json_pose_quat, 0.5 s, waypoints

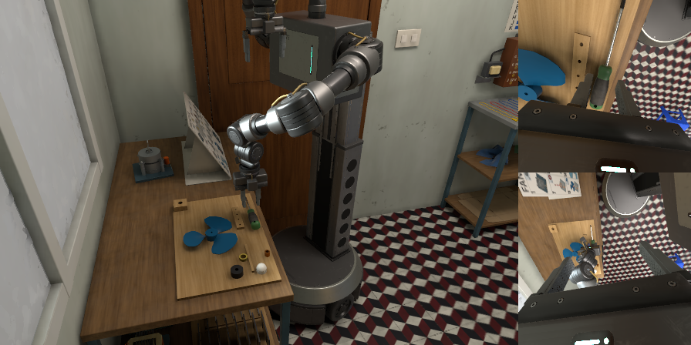R 311 44 534, -1 0 -100, -97 24 1, 110. L 459 159 70, 0 0 -100, -93 37 0, 39. Base. Camera 1039 1063 842, -48 -71 -52, -82 57 -2
{"right": {"position": [0.311, 0.044, 0.534], "rotation": [0.005, 0.616, -0.788, -0.002], "gripper": 0.110}, "left": {"position": [0.459, 0.159, 0.070], "rotation": [0.001, -0.563, 0.827, 0.002], "gripper": 0.039}, "base": [0.000, 0.000, 0.000]}

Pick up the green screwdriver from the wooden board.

{"right": {"position": [0.311, 0.045, 0.534]}, "left": {"position": [0.456, 0.157, 0.064], "rotation": [-0.001, -0.561, 0.828, -0.002]}}
